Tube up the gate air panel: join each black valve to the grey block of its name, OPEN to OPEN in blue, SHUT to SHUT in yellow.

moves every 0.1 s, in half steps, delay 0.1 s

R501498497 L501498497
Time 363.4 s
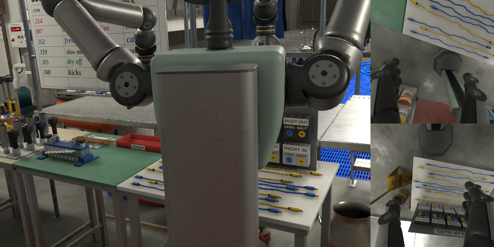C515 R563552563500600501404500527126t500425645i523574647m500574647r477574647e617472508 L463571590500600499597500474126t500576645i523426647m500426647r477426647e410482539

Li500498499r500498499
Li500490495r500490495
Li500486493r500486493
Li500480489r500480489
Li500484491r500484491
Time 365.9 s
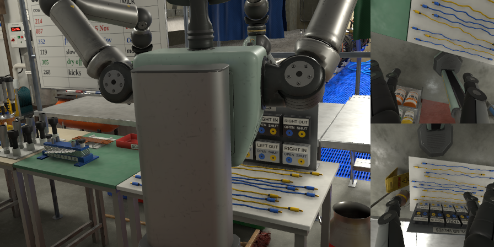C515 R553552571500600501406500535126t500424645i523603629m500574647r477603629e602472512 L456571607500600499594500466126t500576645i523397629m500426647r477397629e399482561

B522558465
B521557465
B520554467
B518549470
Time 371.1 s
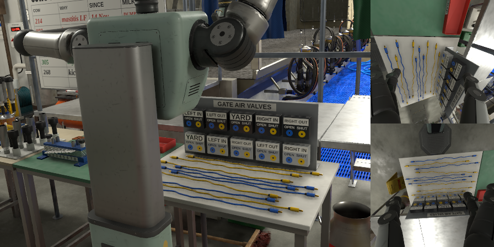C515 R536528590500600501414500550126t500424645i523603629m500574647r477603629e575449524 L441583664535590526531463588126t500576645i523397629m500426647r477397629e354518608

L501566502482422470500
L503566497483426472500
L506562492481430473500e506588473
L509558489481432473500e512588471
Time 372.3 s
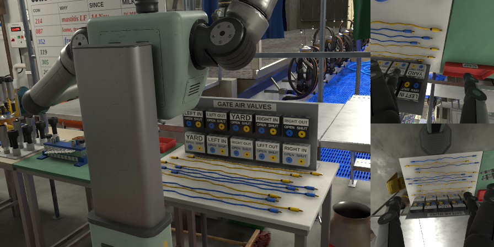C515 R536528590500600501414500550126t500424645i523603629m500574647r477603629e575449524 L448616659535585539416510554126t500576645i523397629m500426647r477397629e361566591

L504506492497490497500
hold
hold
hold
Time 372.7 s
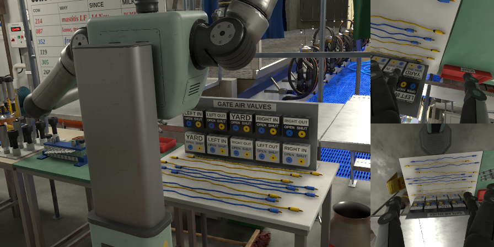C515 R536528590500600501414500550126t500424645i523603629m500574647r477603629e575448524 L448617658535585539414512550126t500576645i523397629m500426647r477397629e362567590

hold
hold
L501496496
L501494496
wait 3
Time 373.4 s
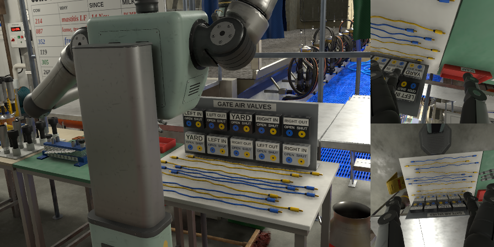C515 R536528590500600501414500550126t500424645i523603629m500574647r477603629e575448524 L448616658535585539414512550126t500576645i523397629m500426647r477397629e362567590

R508514499502508499500t500503500m500497500 L504502501500492500500t500497500m500503500
R520530504504516499500t500507500m500494500 L508508504497484499500t500493500m500507500
R530546507505524496500t500509500m500491500 L513512508497476499500t500491500m500510500
R537558509507532496500t500511500m500490500 L518516511496468501500t500489500m500510500e528510535
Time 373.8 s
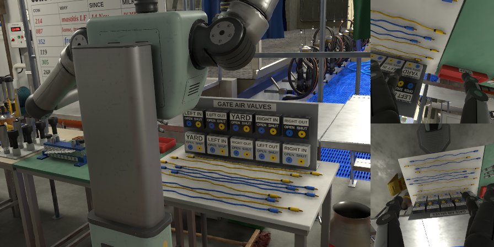C515 R540534592502600503420500560119t500431645i523603629m500568647r477603629e578452525 L450618659531585542409513540119t500570645i523397629m500433647r477397629e364569592

R544570513509538495500t500510500m500489500 L519520513496462499500t500490500m500510500e533504544
R549580516511542494500t500508500m500489500 L520522517496458499500t500492500m500511500e541508550
R549584516510544493500t500506499m500489499 L522524516494456500500t500494500m500511500e550508558
R549588514508544491500t500505499m500489499 L523524518494456500500t500494500m500511500e559506559
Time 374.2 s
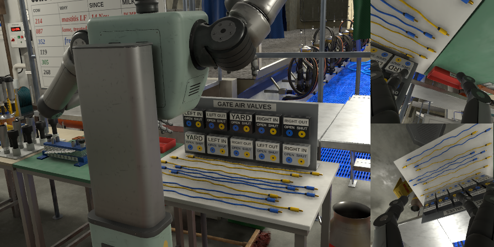C515 R550551596508599508442498581096t500440646i523603629m500554647r477603629e584460530 L454623663517587546401514510096t500560646i523397629m500446647r477397629e373570603

R549590516508542491500t500506499m500489499 L523526518496456499500t500494499m500511499e564506555
R547590516508542491500t500507500m500489495 L522526516496458499500t500493499m500511494e563494560
R547590515508542491500t500509500m500489491 L523526514495458497500t500492499m500512490e558466576
R545588515506540492500t500509500m500489487 L521526514495460497500t500492500m500511487e554442584
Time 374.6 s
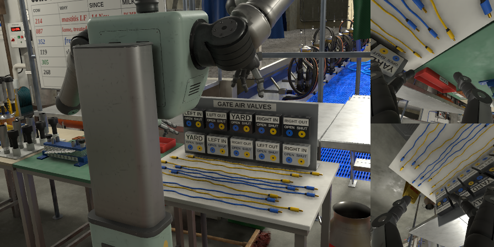C515 R561571600517598508470497595075t500447645i523603629m500540642r477603629e587469539 L459629668502589546403514479075t500553645i523397629m500460642r477397629e386568616

R545588515505540490500t500509497m500490488 L519528515494460500500t500491498m500510489e562434583
R545588515505540490500t500509494m500490493 L521528514494460500500t500491494m500510493e571442572
R545590515503540491500t500509491m500490497 L519526515493460498500t500490491m500510497e575454556
R545594515503540489500t500509488m500490499 L520526517494458500500t500491488m500509499e575468543
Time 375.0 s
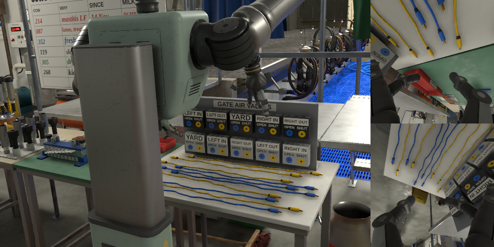C515 R571592604526597504501496600052t500458641i523603629m500528631r477603629e587481550 L462636672489591541414512450052t500542641i523397629m500473631r477397629e400555632

R543592518503538489500t500510488m500494499e497584549 L520526517494460500500t500491488e577478530
R543594516503538491500t500510492m500495500e498594545 L519528515496462499500t500490492m500505500e574486522
R538594515501534491500t500508496m500496500e490588541 L519528513496466499500t500492496m500504500e567494514
R536598514501532491500t500507499e489600537 L518528511496468499500t500493499e566496510
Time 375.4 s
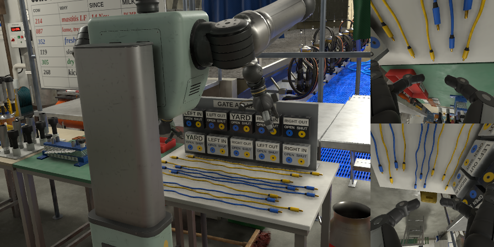C515 R581613608533594496529494596033t500470628i523603629m500521631r477603629e586500560 L466642676478592533432510427033t500530629i523397629m500480631r477397629e415552637

R531598511499528492500t500506501e486602530 L514528510496472499500t500494500e559496506
R526600509500524494500t500507501e482608523 L511528509498478501500t500493501e554498504
R517596507501516496500t500505500e480598517 L508526506498484501500t500495500e544504499
R511594503501510497500t500504500e478596509 L505526503500488500500t500496500e532508496
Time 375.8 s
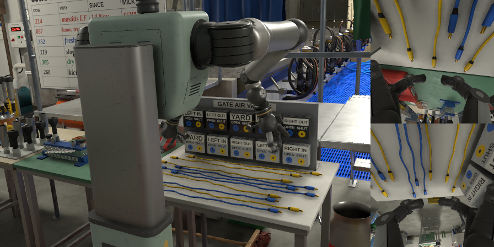C515 R587635610536593489545493589024t500477629i523603629m500519631r477603629e583522565 L469648679472592526447508416025t500524629i523397629m500481631r477397629e425551638

R504584501501506497500t500500499m500497499e477582505 L502524499500494500500t500500499m500503499
R502570499t500505497i500497503m500490495r500497503e479568500 L499518498t500495497i500502502m500510495r500502502
R500554500t500502500i500500499m500501500r500500499e481556500 L499514498t500498500i500500499m500500499r500500499
R499538498m500503501e485540499 L501510496m500497501
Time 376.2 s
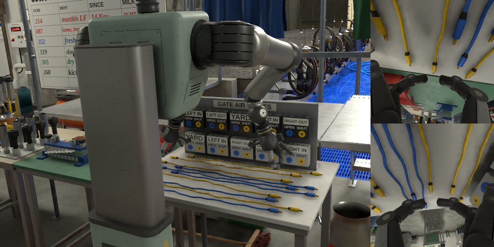C515 R588651610537592488548493588016t500480628i523602630m500513628r477602630e578537566 L469653679471592525449508414016t500521628i523399630m500487628r477399630e428553637

R499520498i500501499r500501499 L501504496
Ri500504496r500504496 Li500496496r500496496
Ri500504496r500504496 Li500496496r500496496
Li500496496r500496496
Ri500502498r500502498 L499498498
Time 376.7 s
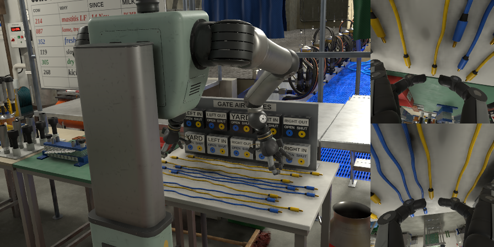C515 R588654611537592488547492588021t500480629i523600632m500519630r477600632e578539565 L469654679471592525449508414021t500521629i523401633m500481630r477401633e428554636

hold
R499498496
Li500496496r500496496
R499496496
hold
Li500496496r500496496
hold
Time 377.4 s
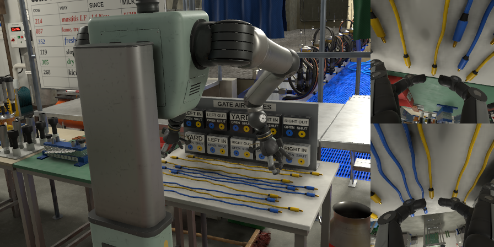C515 R588653610537592488547492588021t500480629i523600632m500519630r477600632e578539565 L469654679471592525449508414021t500521629i523402633m500481630r477402633e428554636

R501506496 L497504499
R505520496500502500500 L494518500i500496496r500496496
R507532496500504500500 L493530498500502500500
R508536498502504499500e482538497 L493536498
R505538496e482542495 L494534500
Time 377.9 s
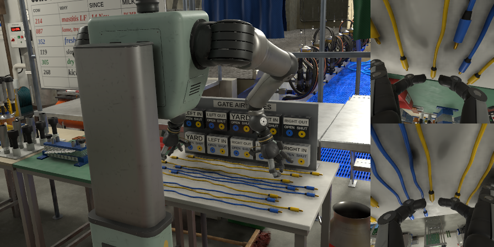C515 R589659610536592487549492587021t500480629i523600632m500519630r477600632e575545565 L468659679471592525448507415021t500521629i523402633m500481630r477402633e429556635

R503534497 L497530499i500496496r500496496
R499524498 L499522498r500494494
L499510498
hold
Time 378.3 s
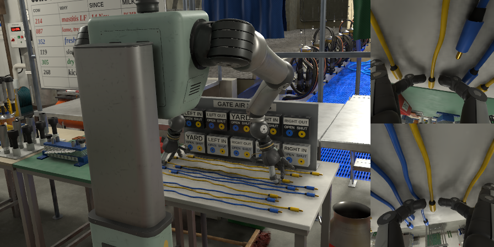C515 R590664610537592487550492587021t500480628i523600632m500519630r477600632e573549565 L468664679472592526448508415021t500520628i523402633m500481630r477402633e431558634

R500508500 Lr500496496
Rt500499502
Rm500497500 Lt500498501i500495496m500503500
Rm500495500 Lt500496501m500505500
R500508500
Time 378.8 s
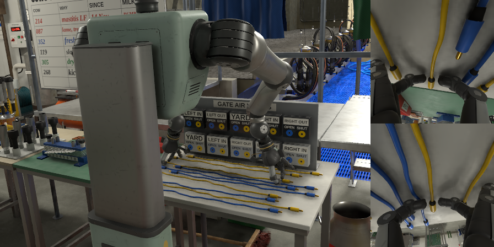C515 R590664610536592487549493587020t500480627i523600632m500518630r477600632e573549565 L467665679472592525448507415019t500519628i523401633m500482631r477401633e431558634

Rm500495500 Lm500505500r500496496
Rm500495500 Lt500498502m500505500
Rm500495500 Lt500498502m500505500
Rm500495500 Lm500505500
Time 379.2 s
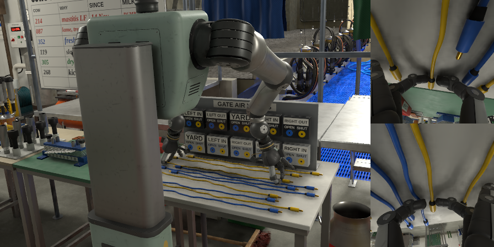C515 R590664610536592487549493587014t500480627i523600632m500512630r477600632e573549565 L467665679472592525448507415010t500515628i523398630m500488631r477402633e431558634

Rt500499501m500495500 Lt500497501m500505500
Rm500495500 Lt500501500m500503498r500496496
Rm500495500 Lt500496498i500502501m500509494r500498498
Rt500499502m500495500 Lt500492495i500505504m500515489r500501501
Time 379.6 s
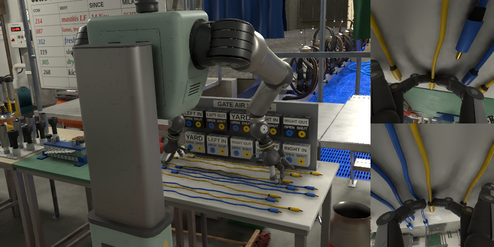C515 R590664610536592487549493587009t500480627i523600632m500506630r477600632e573549565 L468665679472592525448507415007t500515628i523398630m500490631r477402633e431558634

Rm500495500 Lt500490495i500507506m500516488r500504503
Rt500503501m500498498 L501502497t500490495i500506505m500516489r500505504
Rt500508499i500501499m500491494r500501499 L499502496t500490496i500507505r500506504
Rt500512496i500497502m500486489r500497502 Li500507505m500515491r500506504
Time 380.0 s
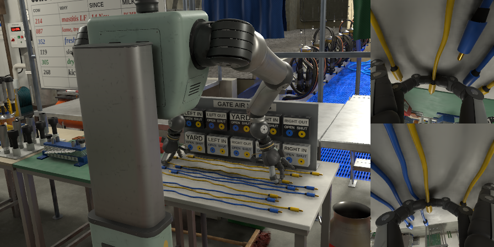C515 R590664610536592487549493587005t500480627i523600632m500503630r477600632e573549565 L468665679472592526448508415003t500514627i523403634m500493629r477406637e431558634

Rt500513495i500494504m500484488r500494504 Li500507505
Rt500513495i500493505m500483488r500494505 Lm500516490r500505503
Ri500494505r500496503
R501510497i500494504 Lt500490495r500504502
